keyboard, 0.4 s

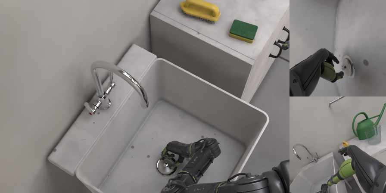R 434 1293 739, -87 39 -29, -38 -17 91, 96, tips 15 -12 123, 21 106 124, 4 106 125, -13 107 122, -28 104 102. L 22 1782 561, -52 73 -45, 66 0 -75, 18, tips 15 -23 124, 15 -70 125, 7 -43 73, -10 -41 63, -21 -40 58. Camera 2373, -4 90 43, 100 4 0

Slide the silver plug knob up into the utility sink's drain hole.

L> r69 w3 e4 x1 ring 0 1 2
